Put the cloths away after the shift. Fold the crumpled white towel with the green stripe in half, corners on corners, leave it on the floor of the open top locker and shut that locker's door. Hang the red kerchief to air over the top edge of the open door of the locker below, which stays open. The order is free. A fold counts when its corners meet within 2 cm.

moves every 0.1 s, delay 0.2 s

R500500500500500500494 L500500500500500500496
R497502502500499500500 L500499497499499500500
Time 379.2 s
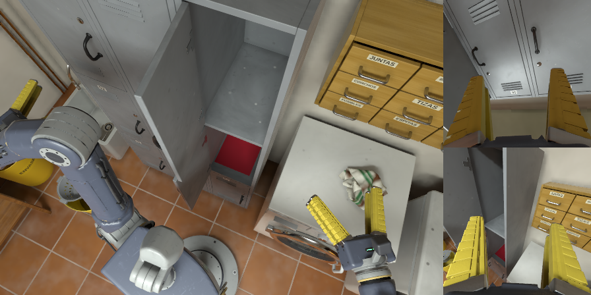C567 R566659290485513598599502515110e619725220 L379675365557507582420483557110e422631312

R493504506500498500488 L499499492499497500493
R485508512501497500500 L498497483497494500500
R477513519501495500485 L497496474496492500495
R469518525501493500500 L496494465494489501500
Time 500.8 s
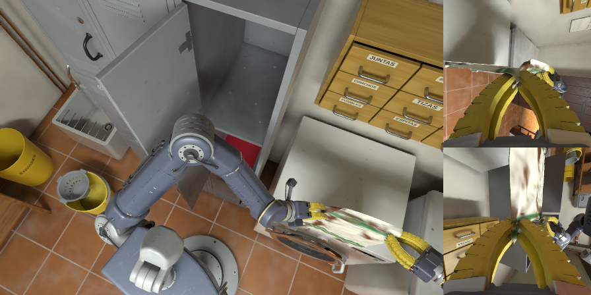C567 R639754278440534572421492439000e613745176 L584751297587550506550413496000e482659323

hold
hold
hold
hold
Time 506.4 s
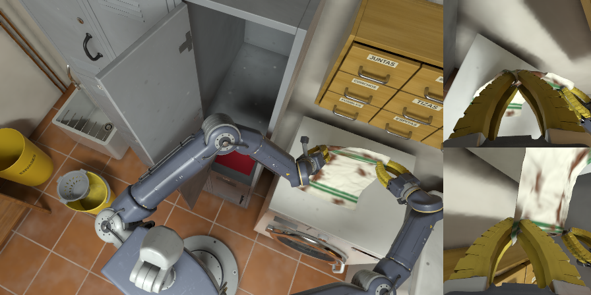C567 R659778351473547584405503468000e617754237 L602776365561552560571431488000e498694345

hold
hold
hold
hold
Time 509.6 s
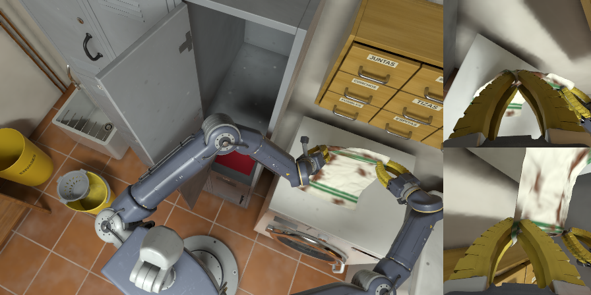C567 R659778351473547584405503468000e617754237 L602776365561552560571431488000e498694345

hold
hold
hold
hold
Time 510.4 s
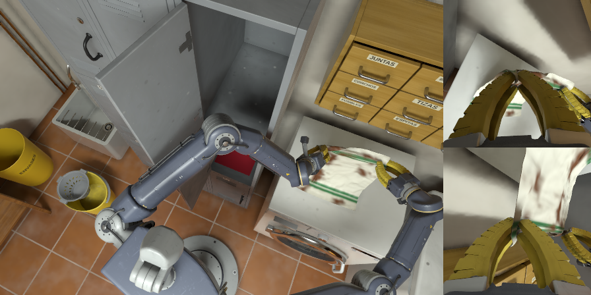C567 R659778351473547584405503468000e617754237 L602776365561552560571431488000e498694345

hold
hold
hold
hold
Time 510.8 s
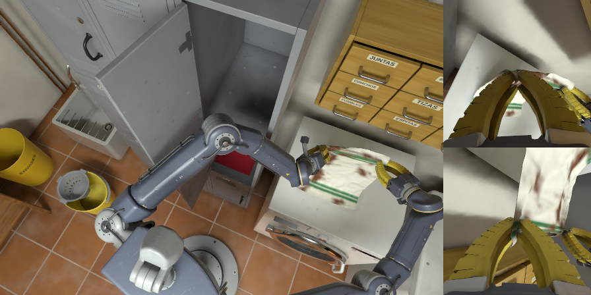C567 R659778351473547584405503468000e617754237 L602776365561552560571431488000e498694345

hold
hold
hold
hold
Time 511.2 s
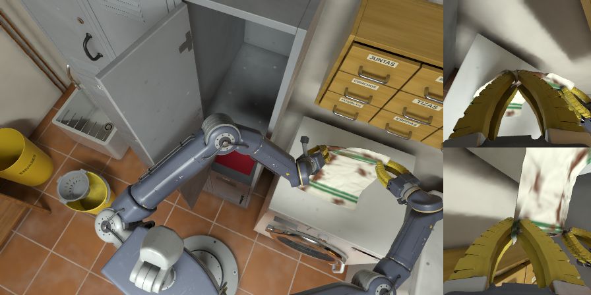C567 R659778351473547584405503468000e617754237 L602776365561552560571431488000e498694345

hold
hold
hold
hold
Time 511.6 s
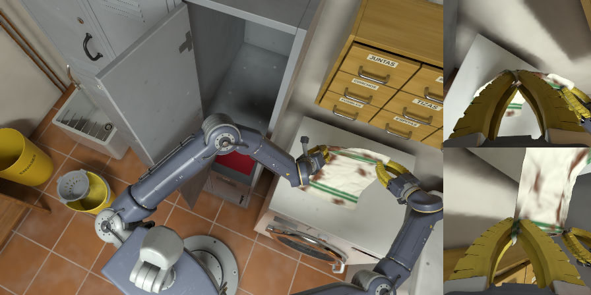C567 R659778351473547584405503468000e617754237 L602776365561552560571431488000e498694345

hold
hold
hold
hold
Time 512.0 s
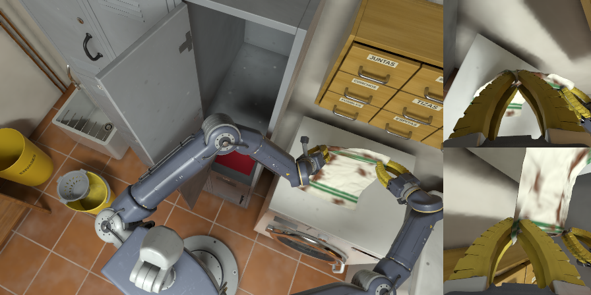C567 R659778351473547584405503468000e617754237 L602776365561552560571431488000e498694345

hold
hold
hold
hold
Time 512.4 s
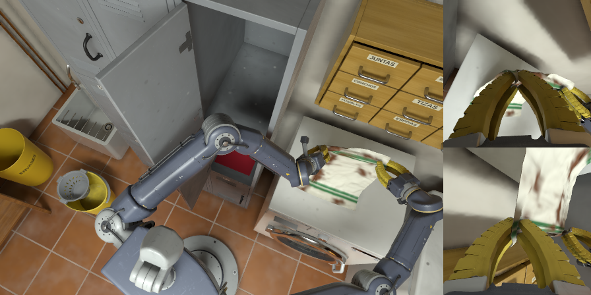C567 R659778351473547584405503468000e617754237 L602776365561552560571431488000e498694345

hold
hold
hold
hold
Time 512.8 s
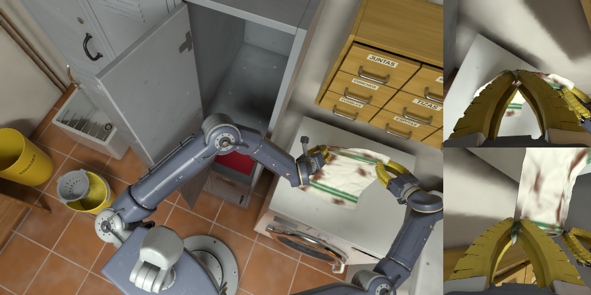C567 R659778351473547584405503468000e617754237 L602776365561552560571431488000e498694345

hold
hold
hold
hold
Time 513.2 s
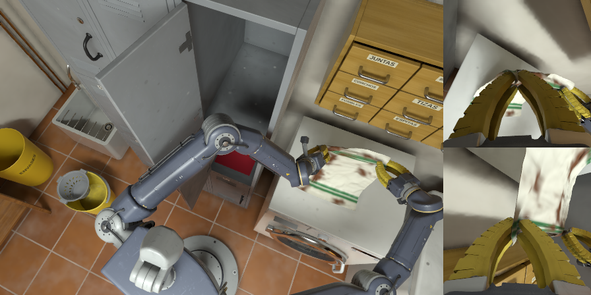C567 R659778351473547584405503468000e617754237 L602776365561552560571431488000e498694345

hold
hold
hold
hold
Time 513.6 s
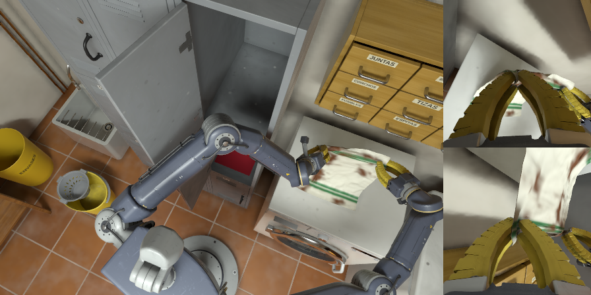C567 R659778351473547584405503468000e617754237 L602776365561552560571431488000e498694345

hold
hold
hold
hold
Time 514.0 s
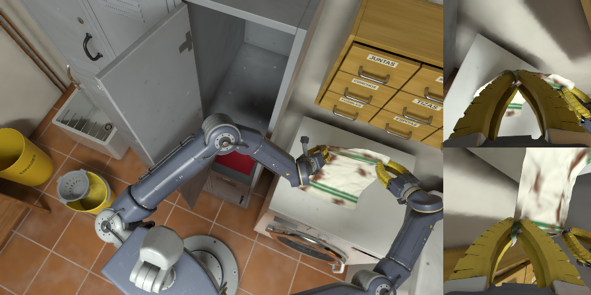C567 R659778351473547584405503468000e617754237 L602776365561552560571431488000e498694345

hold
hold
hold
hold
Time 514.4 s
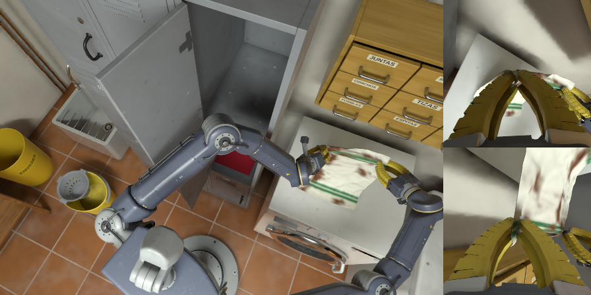C567 R659778351473547584405503468000e617754237 L602776365561552560571431488000e498694345

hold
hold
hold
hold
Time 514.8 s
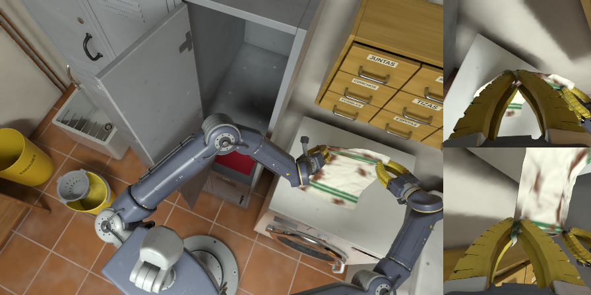C567 R659778351473547584405503468000e617754237 L602776365561552560571431488000e498694345

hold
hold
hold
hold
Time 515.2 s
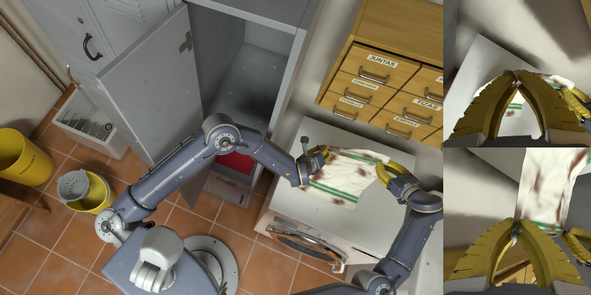C567 R659778351473547584405503468000e617754237 L602776365561552560571431488000e498694345

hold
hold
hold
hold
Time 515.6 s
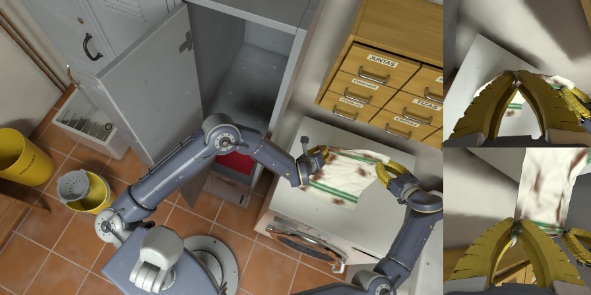C567 R659778351473547584405503468000e617754237 L602776365561552560571431488000e498694345

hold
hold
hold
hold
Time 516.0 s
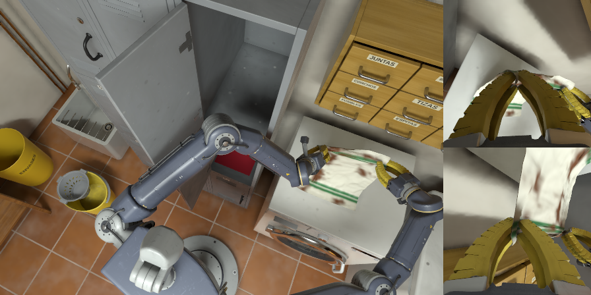C567 R659778351473547584405503468000e617754237 L602776365561552560571431488000e498694345

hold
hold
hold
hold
